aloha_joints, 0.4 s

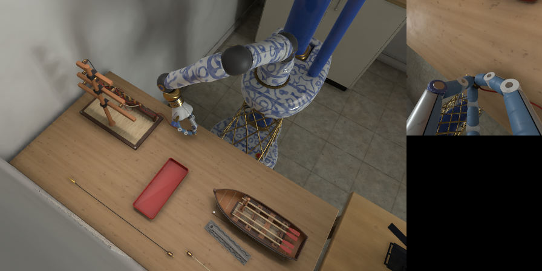R joints 8 61 -44 99 68 79 12, 451 -163 53, 9 56 -82, -12 -81 -57, 6, tips 0 -9 145, 11 4 145, -12 4 145. Torso joints 591. Base. Camera 964 157 1152, -42 -22 -88, -55 84 6
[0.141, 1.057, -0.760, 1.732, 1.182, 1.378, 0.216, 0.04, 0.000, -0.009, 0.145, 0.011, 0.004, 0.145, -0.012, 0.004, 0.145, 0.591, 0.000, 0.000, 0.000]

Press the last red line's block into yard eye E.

[0.149, 0.995, -0.819, 1.752, 1.194, 1.370, 0.356, 0.00, 0.000, 0.001, 0.139, -0.008, -0.003, 0.134, 0.007, -0.003, 0.134, 0.591, 0.000, 0.000, 0.000]
